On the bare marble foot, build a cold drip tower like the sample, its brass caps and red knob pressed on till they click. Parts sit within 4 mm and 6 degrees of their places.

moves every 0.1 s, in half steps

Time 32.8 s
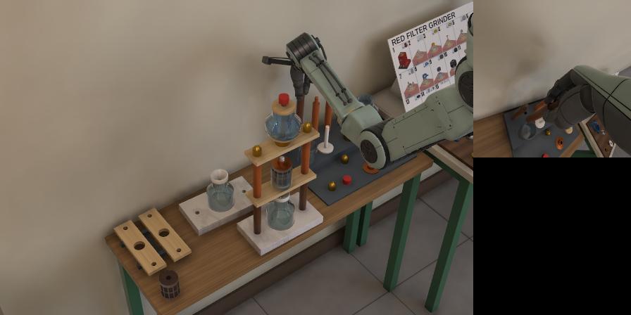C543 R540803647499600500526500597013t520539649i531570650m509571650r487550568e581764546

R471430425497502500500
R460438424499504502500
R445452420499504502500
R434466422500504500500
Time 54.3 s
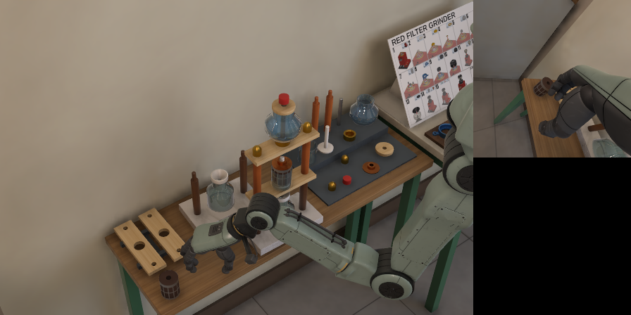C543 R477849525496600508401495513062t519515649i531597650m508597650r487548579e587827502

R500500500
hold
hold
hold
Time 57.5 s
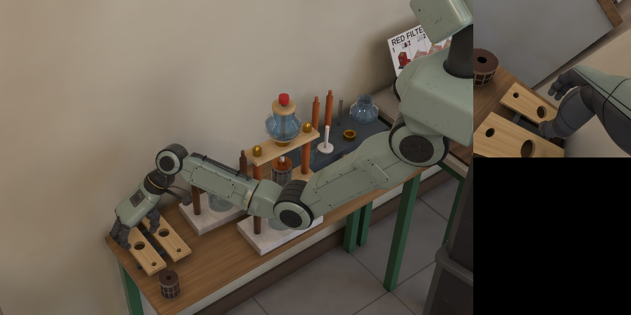C543 R426859559494599512417502444062t519515649i531597650m508597650r487548579e532808540

R489526504502488501500
hold
hold
R500518500
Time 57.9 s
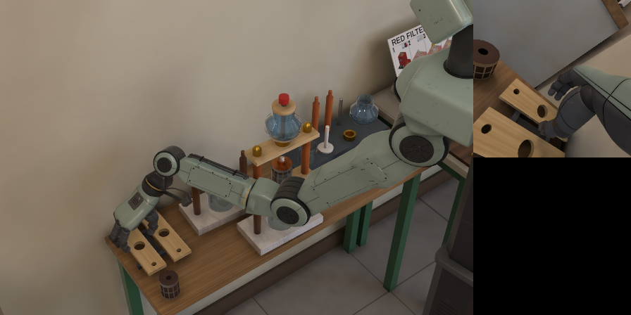C543 R425861559493599513419501441062t519515649i531597650m508597650r487548579e530806541

R498536499
R498538499
R498530499500500500500
R500516500
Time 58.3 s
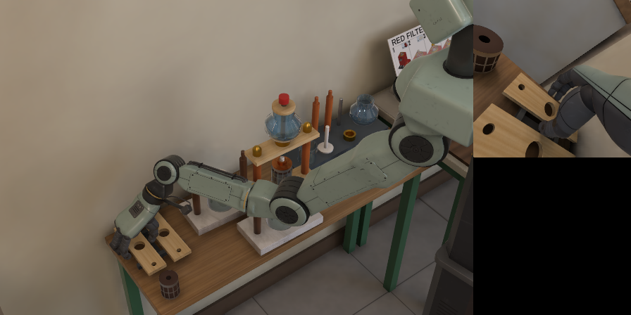C543 R425869559493599512419502441062t519515649i531597650m508597650r487548579e530806541

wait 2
R500500500
hold
R500502500
R500504500
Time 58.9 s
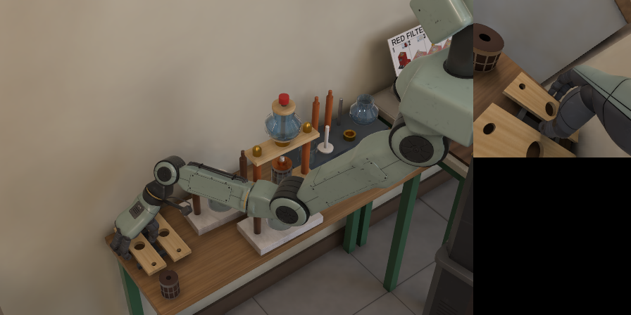C543 R425870559493599512419502441062t519515649i531597650m508597650r487548579e530806541

hold
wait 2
Rt500505500i500497500m500496500
Rt500507500i500495500m500495500
Rm500495500
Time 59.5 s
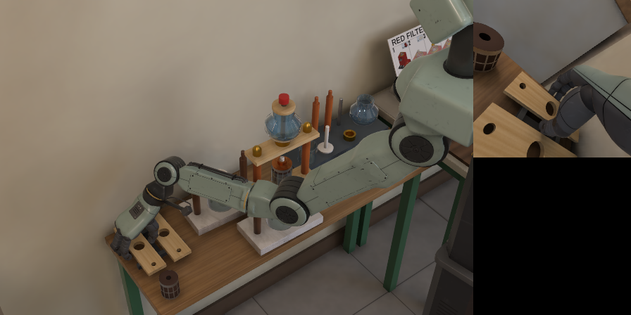C543 R425870559493599512419502441056t519519649i531594650m508594650r487548579e530806541

Rt500505500i500495500m500495500
Rt500503499i500499500m500498499
Rt501513498i499495500m500494498r500500498
Rt502523496i499491499m499490497r500500496
Rt502526495i499488498m499488497
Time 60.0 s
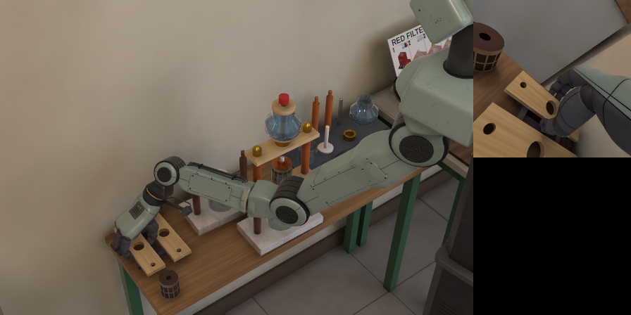C543 R425870559493599512419502441051t520522648i531592650m508592650r487548578e530806541

R500482500500504500500t502526495i499487498m499487497r500500496
R503452500500510500500i499486498m500486497r500500497
R514432495500516500500r500500497
R527432491500520500500t501526494i499487498m500487497r500501497
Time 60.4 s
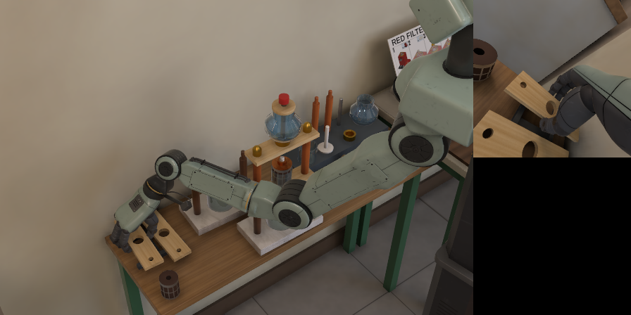C543 R426861559494599513415501447050t520522649i531591650m508591650r487548573e533809540

R536438492498522499500
R548452489498526499500r500501497
R565470484500530497500
R579486479500534497500r500501497
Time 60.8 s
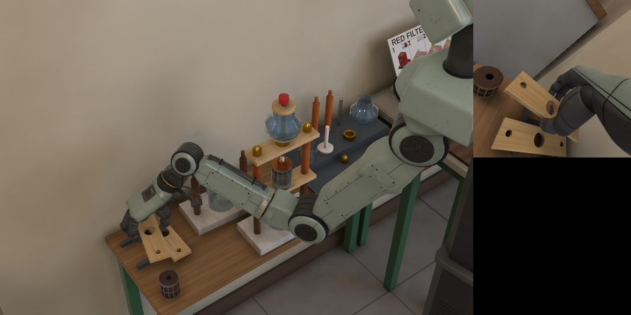C543 R437850556496599513406501465050t519522649i531591650m508591650r487550570e543816534

R584496479501536498500
R587504478501536498500
R590506478500536497500r500502499
R594506476498538499500
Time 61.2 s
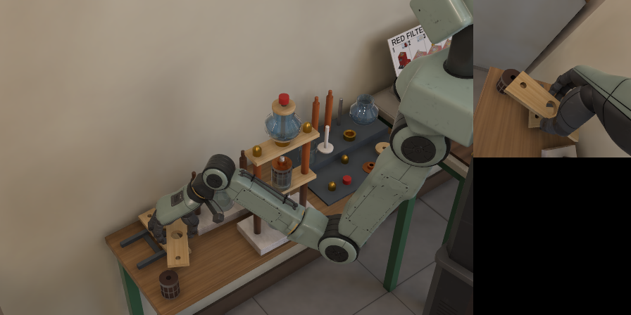C543 R457850551500599514400501492050t519522649i531591650m508591650r487551568e561825526

R598506474501536498500
R597506475500532497500
R580506481500524497500
R552506487500514497500
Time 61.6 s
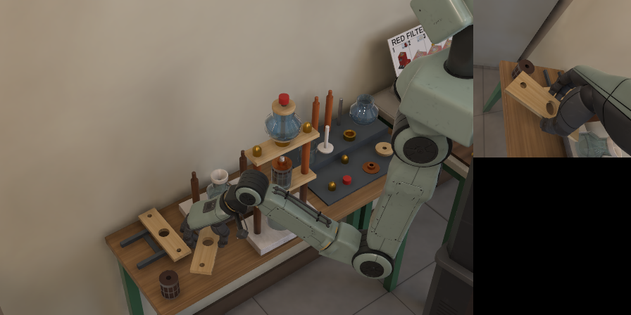C543 R477850546503599513401501516050t519522649i531591650m508591650r487552567e580830519

R525504494500506497500
hold
hold
hold
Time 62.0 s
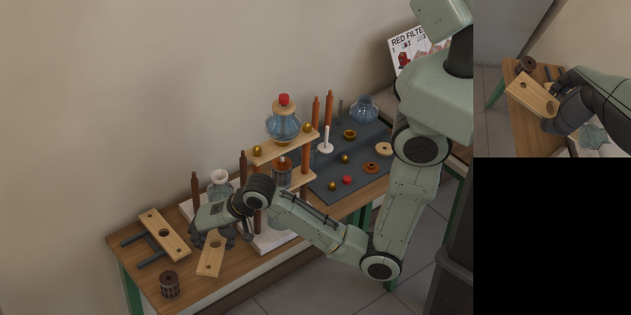C543 R480851545504599513402502519050t519522649i531591650m508591650r487552567e583830518

R500498500
R500492500e500494500
R500484500e501484498
R500476500e503474500
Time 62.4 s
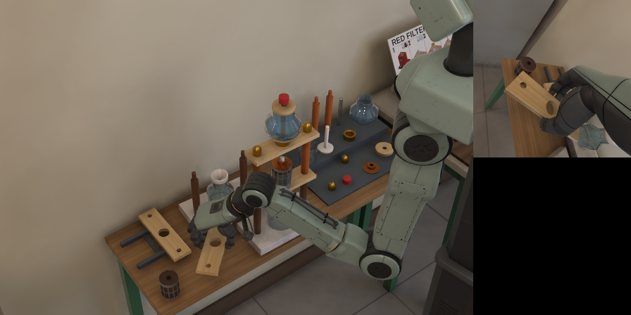C543 R480849546504599513402502519050t519522649i531591650m508591650r487552567e583828518

R500468500e503466500
R500458500e500460500
R500450500e497458500
R500448500e497458500
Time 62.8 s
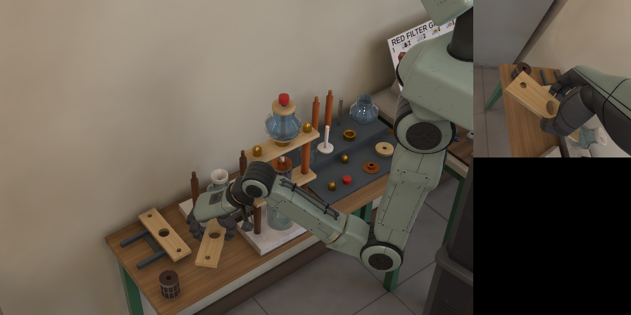C543 R480840545504599513402502519050t519522649i531591650m508591650r487552567e582820518

R500452500e497458500
R500458500e500458500
R500458500e500458500
R500456500e500458500
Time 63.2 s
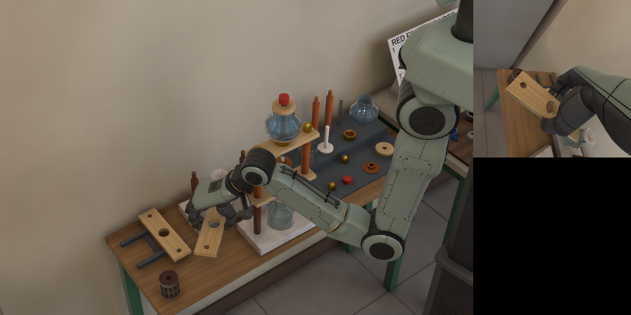C543 R480830545504599513402502519050t519522649i531591650m508591650r487552567e582810518

R500458500e503458500
R502460501e503458500
R502458501e503460500
R500456500e500460500
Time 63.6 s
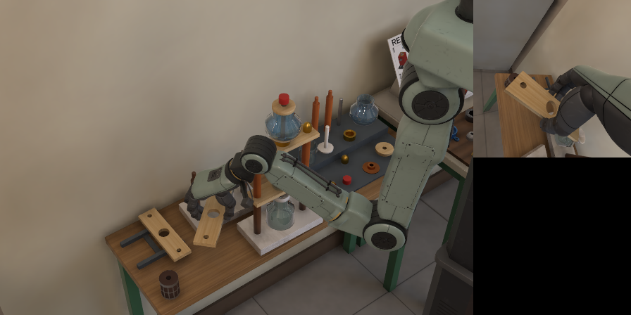C543 R480820546504599513402502519050t519522649i531591650m508591650r487552567e582801518

R498458499e500460500
R500460500e500460500
R500462500e503460500
R500460500e503460500
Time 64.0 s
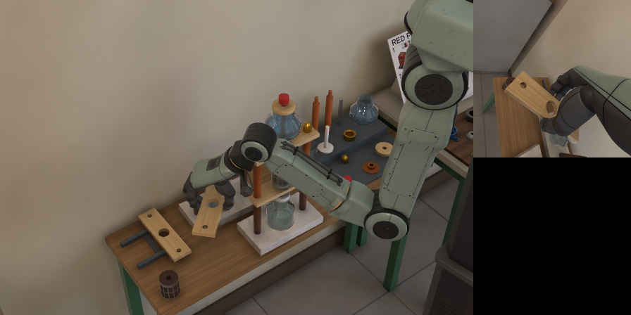C543 R480811546504599513402502519050t519522649i531591650m508591650r487552567e582792518

R501458498e501460498
R500458500e500460500
R500460500e501460498
R500460500e500460500
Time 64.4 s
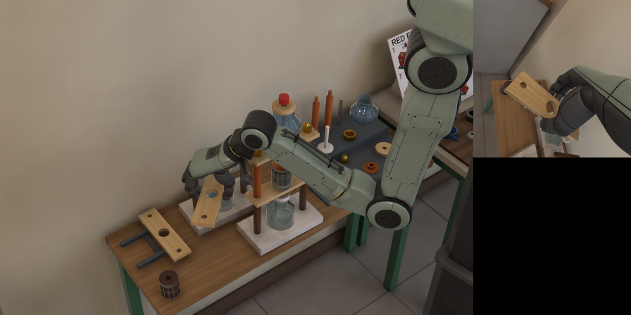C543 R480802545504599513402502519050t519522649i531591650m508591650r487552567e582783518

R500460500e500460500
R500458500e500460500
R500460500e501460498
R500460500e503460500
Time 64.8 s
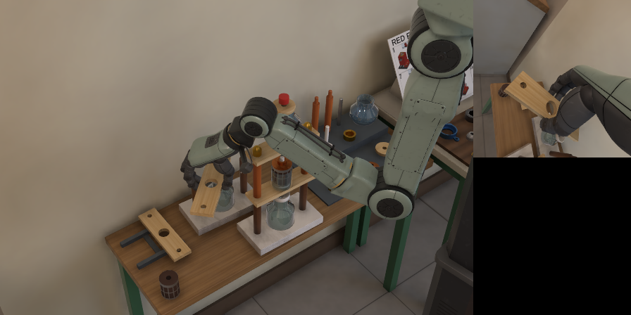C543 R480793545504599513402502519050t519522649i531591650m508591650r487552567e582774518

R500464500e504460498
R500472500e507460498
R500482500e506474499
R500490500e503490500
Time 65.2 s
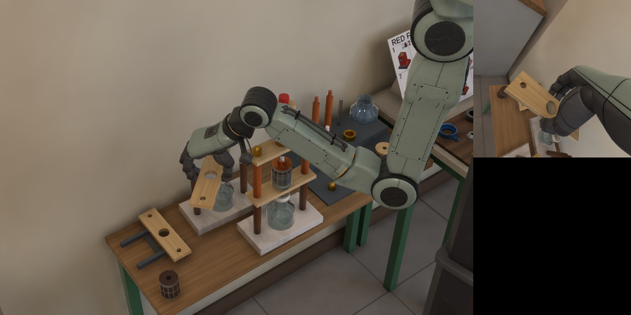C543 R480787545504599513402502519050t519522649i531591650m508591650r487552567e583766518

hold
R500496500
hold
hold
R501500506500502500500
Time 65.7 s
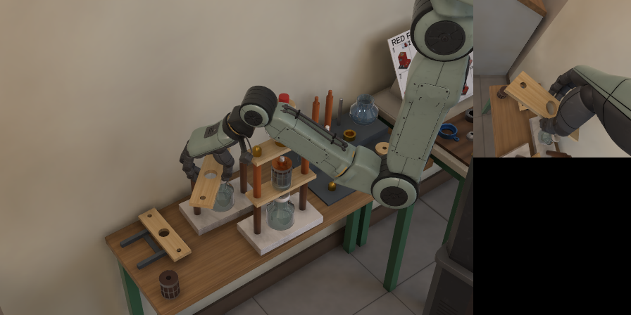C543 R480787545504599513402502519050t519522649i531591650m508591650r487552567e583765518

R501514528502510501500
R502528554502518501500
R503540575500526500500
R502546587500532500500
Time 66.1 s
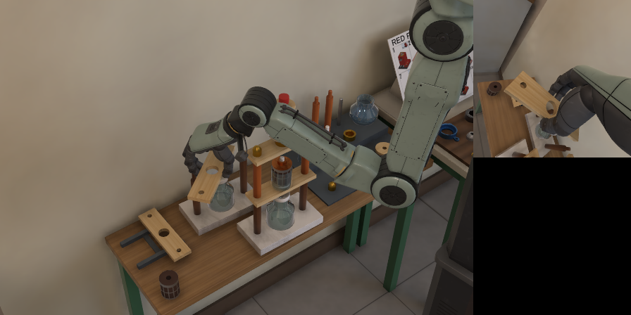C543 R480792556506599512405502531050t519522649i531591650m508591650r487552567e583765519

R501548588502534501500
R500544583502536501500
R501542578502538501500
R502542577503538500500
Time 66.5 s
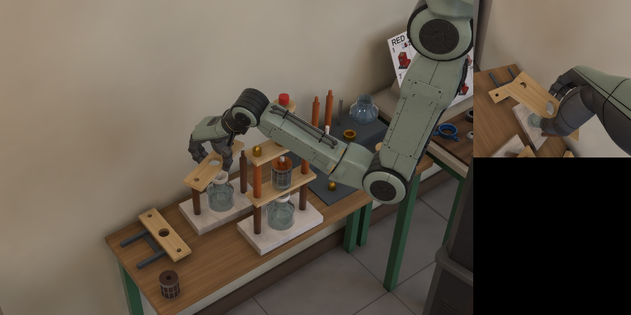C543 R480803575509599510417502556050t519522649i531591650m508591650r487552567e579765521

R502544580503536500500
R500544583502536501500
R500548586502536501500
R500550583503534500500
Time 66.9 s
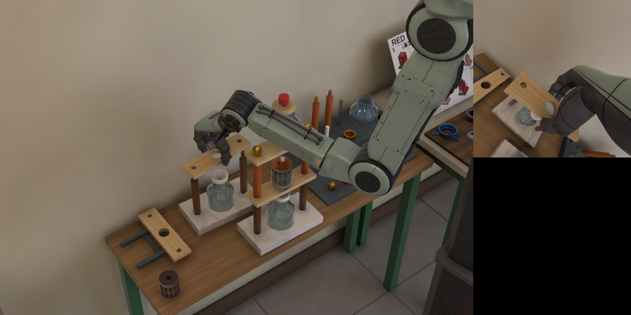C543 R481812591511599507433502574050t519522649i531591650m508591650r487552567e572763527

R501550558503526500500
R500548530502516501500
R500528510502508501500
R502506501
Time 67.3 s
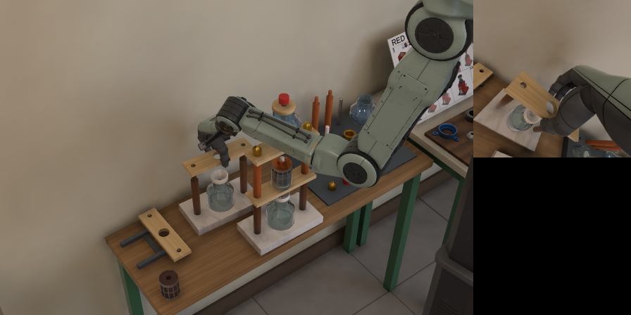C543 R481823602513599506447502585050t519522649i531591650m508591650r487552567e567762530

R501500498
hold
hold
R500500497
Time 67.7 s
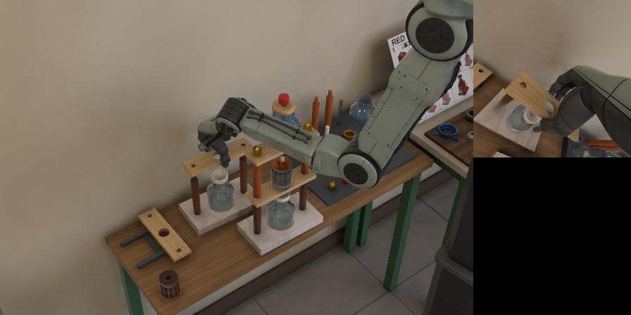C543 R481823602512599506447501585050t519522649i531591650m508591650r487552567e567762530

R498502496503498500500
R500506497
R501510498
R500510500
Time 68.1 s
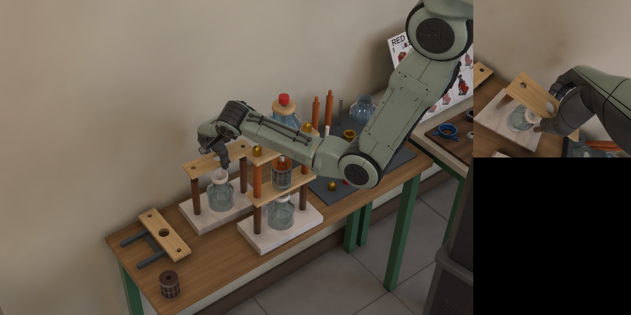C543 R481825601513599507446501584050t519522649i531591650m508591650r487552567e568762530

R500510500
R500510500
R500510500
R500510500
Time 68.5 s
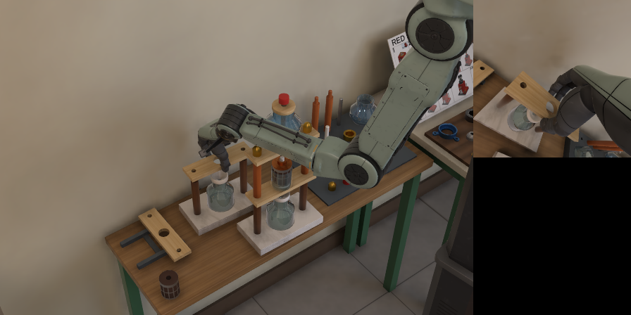C543 R481827601513599507446501584050t519522649i531591650m508591650r487552567e567762530

R500510500
R500510500
R500510500
R500510500
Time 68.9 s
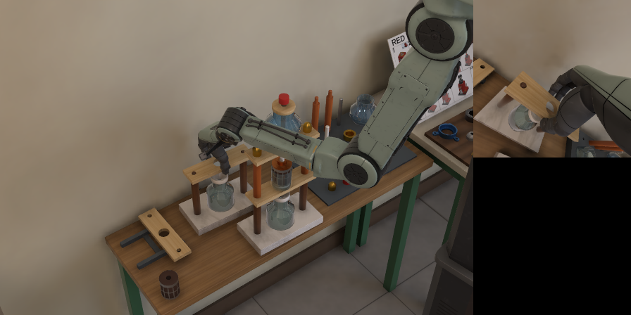C543 R481829601513599507446501584050t519522649i531591650m508591650r487552567e567762530

R500510500
R500510500
R500510500
R500510500
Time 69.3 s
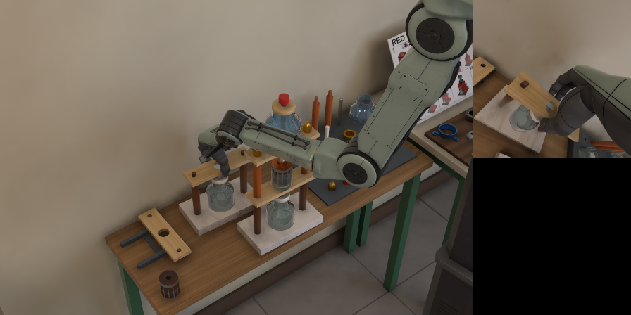C543 R481832601513599507446501584050t519522649i531591650m508591650r487552567e567762530

R500508500
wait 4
Rt501514498i499493499m500493499
Rt500501500i500499500m500499500
Rt500499500i500501500m500501500
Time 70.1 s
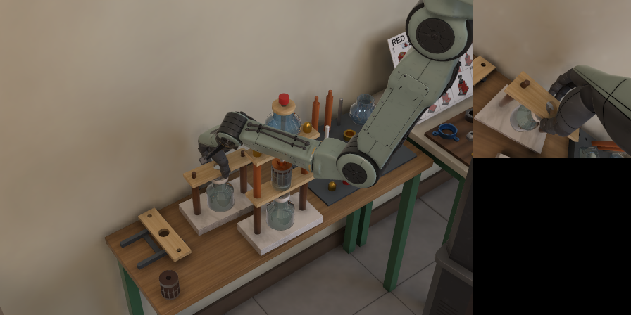C543 R481833601513599507446500584051t519522649i531592650m508592650r487552567e567762530

R500500500
Rt500500499i500501500m500501500
Rt500499500i500501500m500501500
Rt500496500i500505500m500504500
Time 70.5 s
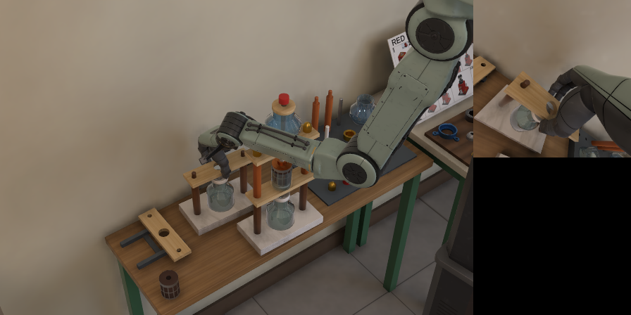C543 R481833601513599507446501584056t519519648i531594650m508594650r487552567e567762530

R500498500t500493500i500506500m500506500r500498505
R500494500t500495500m500504500r500496508
R500486500i500501500r500497509
R500470500r500499507
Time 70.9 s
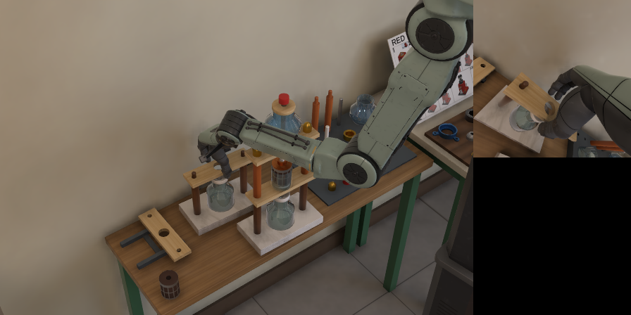C543 R481831601513599507446500584066t519513649i531599650m509598650r487548576e567762530

R504450501t501500500
R518428506498502503500r500500503
R530412513496506505500
R544408518496510505500t500501500
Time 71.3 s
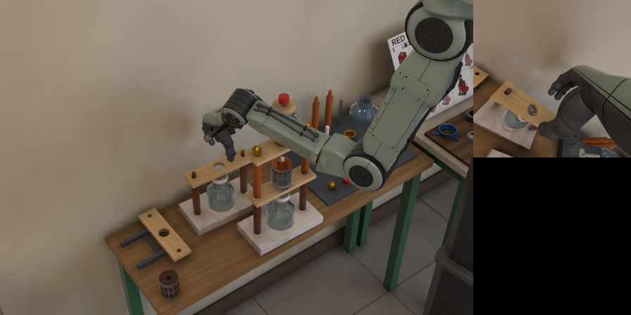C543 R485814603510599506449500586066t520513648i531598650m509598650r487548580e570763529

R553410523498510506500
R556414525497510508500
R563420530495512506500
R571442542494512505500
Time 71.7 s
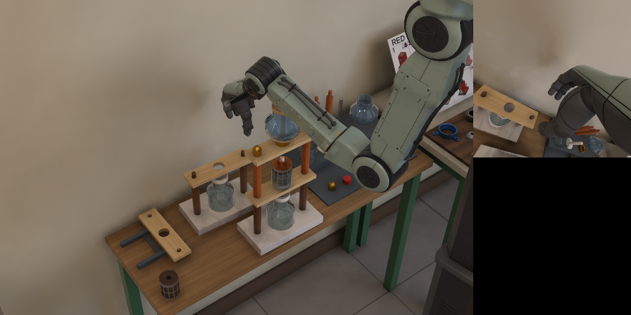C543 R498796609504600503456499590065t520514649i531598650m509598650r487549580e576764529

R579470555492510507500
R578506562494508505500
R572536564495506504500
R566558562495506504500
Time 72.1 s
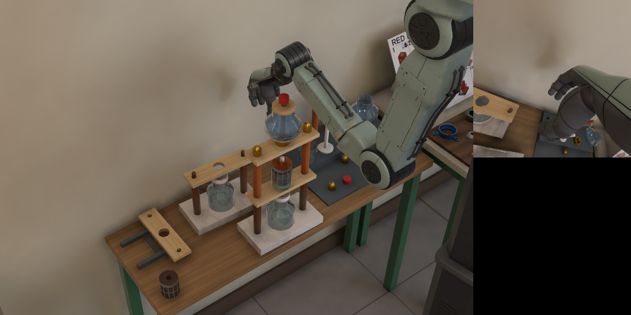C543 R513797620500600498461502592065t520514649i531598650m509598650r487549580e580764531

R562566557496504502500
R560570553497504500500
R558574549500506500500
R559578545503506500500
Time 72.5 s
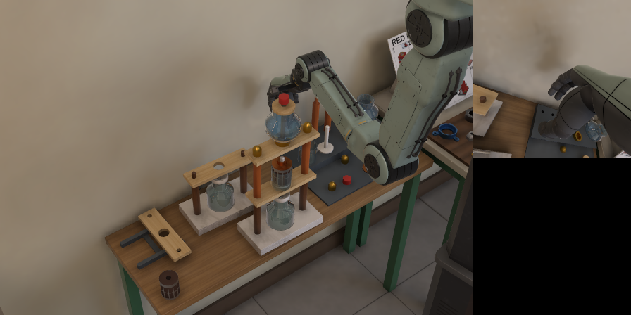C543 R528815634498600494464505593065t520514649i531598650m509598650r487549580e582764533

R558580539504506498500
R557580534506508499500
R557582531507508498500
R554584528507508498500
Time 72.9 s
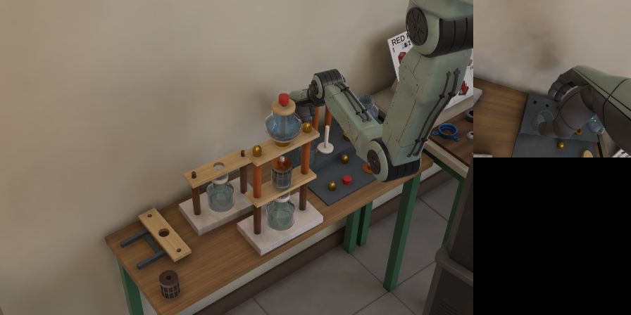C543 R541833641499600497470503595065t520514649i531598650m509598650r487549580e584764535

R549580525507508498500
R532564517
R514546508
R503524502503500500500
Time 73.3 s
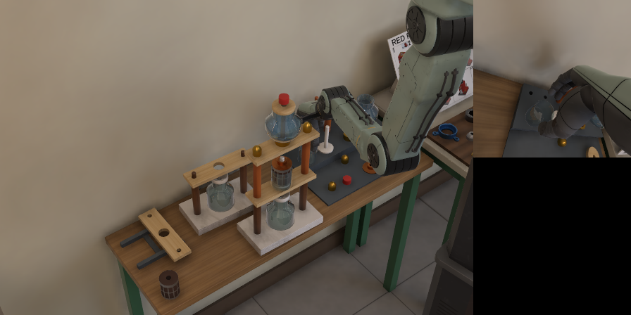C543 R547845645500600499472501596065t520514649i531598650m509598650r487549580e584763539

hold
hold
hold
R500518500
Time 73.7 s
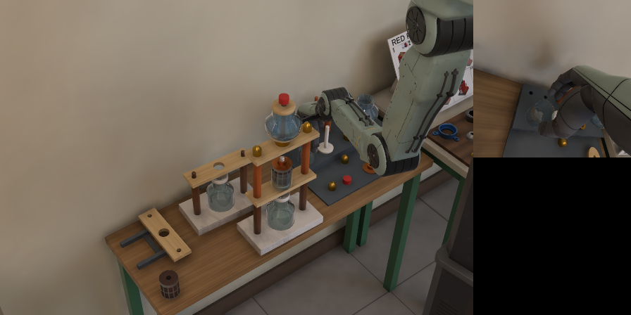C543 R547847645500600500472500596065t520514649i531598650m509598650r487549580e584763538

R500536500501502498500
R500538500
R498530499
R498516499
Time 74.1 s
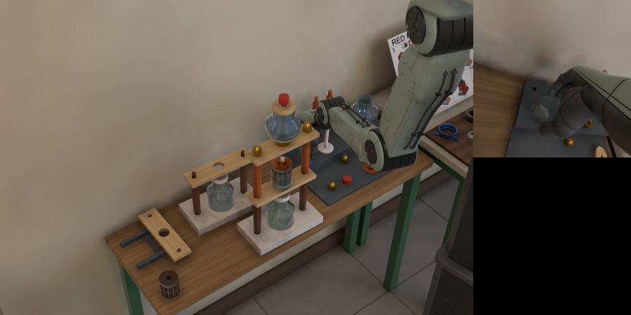C543 R547854645500600500473500596065t520514649i531598650m509598650r487549580e583762541

R500504500
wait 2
Rt500502500i500498500m500498500
Rt500505500i500495500m500495500
Rt500505500i500495500m500494500
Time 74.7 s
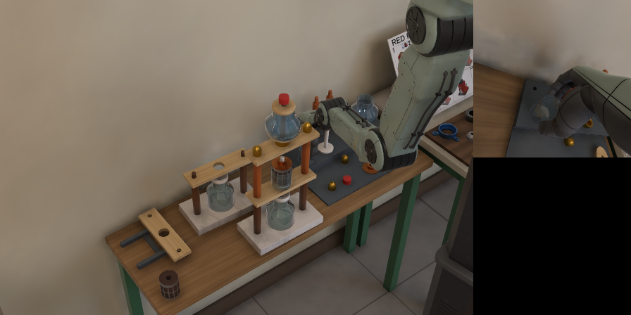C543 R547854645500600500473500596061t520516649i531596650m508596650r487549580e583762541

Rt500505500i500495500m500494500
Rt500504500i500495500m500494500
Rt500504500i500495500m500494500
Rt500502500i500499500m500498499
Rt500510499i499497499m500496498r500500498
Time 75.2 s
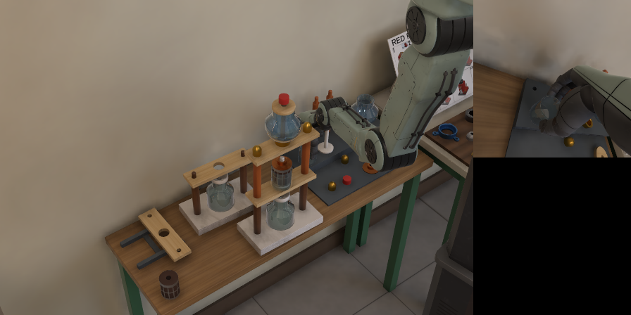C543 R547854645500600500473500596053t520519649i531591650m509591650r487549580e583762541

Rt501518497i499493498m499493497r500500496
Rt501520497i499492499m499491498
R500496500t501520497i499490499m499490498r500500496
R500478500m500490498r500500497
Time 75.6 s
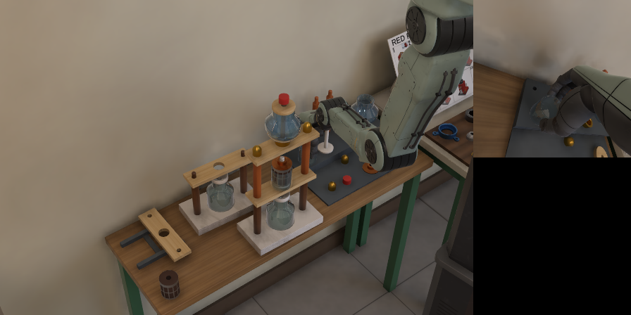C543 R547854644500600500473500596050t520521649i530591650m508590650r487549575e583762541

R500456500r500500497
R500434500r500501497
R501418498500502500500
R500402500r500501497
